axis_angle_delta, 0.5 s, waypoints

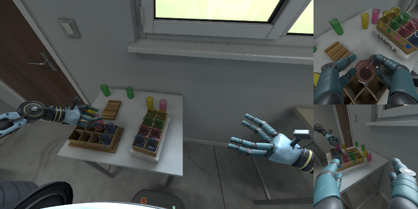R 370 -247 265, 57 79 -22, 81 -58 -2, 112, tips 19 -66 131, 19 66 131, -19 66 131, -19 -66 131. L 405 367 161, 50 -50 -71, -70 -71 0, 42, tips 19 29 131, 19 -29 131, -19 -30 131, -19 30 131. Base. Camera 128 14 629, 65 11 -75, 16 -99 0

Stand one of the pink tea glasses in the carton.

right position: 0.0 0.0 0.0; rotation: 0.64 -0.77 -0.02 0.1
left position: -0.3 0.0 -3.1; rotation: 0.83 -0.56 0.00 0.7; gripper: 4.2; thumb: 0.0 0.0 0.0; index: 0.0 0.0 0.0; middle: 0.0 1.4 -0.3; ring: 0.0 -1.4 -0.3
base: 0.0 0.0 0.0
